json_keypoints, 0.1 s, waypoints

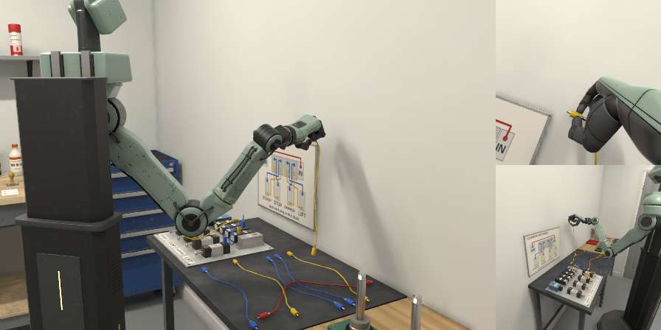R 454 -584 420, 76 -30 -58, 39 -51 77, 1, tips 24 41 128, 24 68 132, 8 54 75, -14 52 68. Base. Camera -1187 -768 651, 95 24 -19, 25 -97 0
{"arm": {"points": [363.0, -548.4, 489.9, 449.7, -578.5, 411.8, 457.8, -589.2, 427.8], "thumb": [24.4, 40.9, 128.2], "index": [24.4, 67.7, 131.5], "middle": [8.1, 53.9, 75.2], "ring": [-13.6, 52.0, 67.6]}, "base": [0.0, 0.0, 0.000]}

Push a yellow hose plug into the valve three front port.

{"arm": {"points": [363.0, -548.2, 489.7, 449.7, -578.4, 411.7, 457.8, -589.0, 427.6], "thumb": [25.3, 48.0, 124.6], "index": [25.5, 61.6, 128.7], "middle": [8.1, 54.0, 76.0], "ring": [-13.6, 51.9, 67.7]}, "base": [0.5, 0.0, 0.001]}
